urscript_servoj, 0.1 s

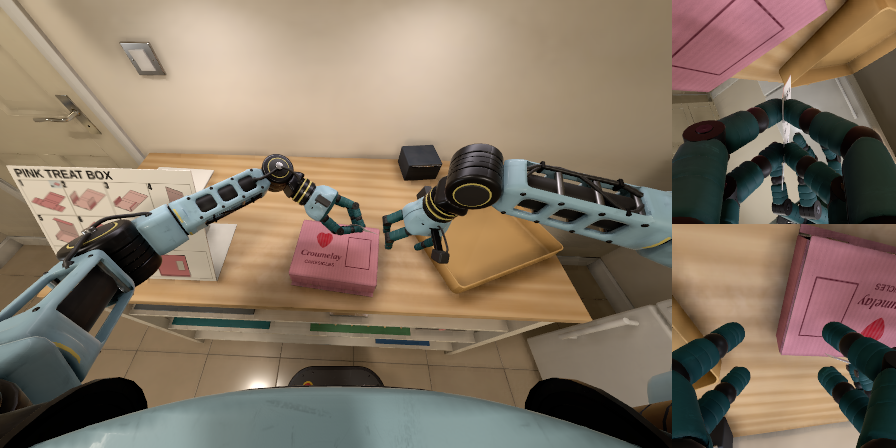R joints 80 61 -84 130 79 -77 -24, 402 -149 178, 16 19 -97, -6 98 18, 52, tips 19 -34 131, 19 34 131, -19 34 131, -19 -34 131. L joints 59 28 -73 80 -60 63 -15, 453 -49 150, -28 -82 -51, 76 -51 41, 0, tips 18 5 130, 19 -5 130, -19 -5 131, -19 5 131. Torso joints 787. Base. Head 0 54. Camera 127 -2 617, 58 0 -81, 0 -100 0
servoj([1.3944, 1.0635, -1.4664, 2.2698, 1.3832, -1.3512, -0.4102]) # right
rq_move(136) # right
set_thumb([0.019, -0.034, 0.131]) # right
set_index([0.019, 0.034, 0.131]) # right
set_middle([-0.019, 0.034, 0.131]) # right
set_ring([-0.019, -0.034, 0.131]) # right
servoj([1.0311, 0.4939, -1.2694, 1.4015, -1.0413, 1.0942, -0.2666]) # left
rq_move(255) # left
set_thumb([0.018, 0.005, 0.130]) # left
set_index([0.019, -0.005, 0.130]) # left
set_middle([-0.019, -0.005, 0.131]) # left
set_ring([-0.019, 0.005, 0.131]) # left
set_torso([0.787])
set_base([0.000, 0.000, 0.0000])
set_head([0.0009, 0.9498])

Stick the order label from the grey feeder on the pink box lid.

servoj([1.2966, 1.1572, -1.4706, 2.2396, 1.4209, -1.1737, -0.4823]) # right
rq_move(155) # right
set_thumb([0.019, -0.030, 0.131]) # right
set_index([0.019, 0.028, 0.130]) # right
set_middle([-0.019, 0.027, 0.130]) # right
set_ring([-0.019, -0.028, 0.130]) # right
servoj([1.0592, 0.4986, -1.2878, 1.4373, -1.1381, 1.1096, -0.4316]) # left
set_thumb([0.019, -0.016, 0.117]) # left
set_index([0.019, 0.026, 0.106]) # left
set_middle([-0.019, 0.029, 0.104]) # left
set_ring([-0.019, -0.029, 0.104]) # left
set_base([0.000, 0.000, 0.0002])
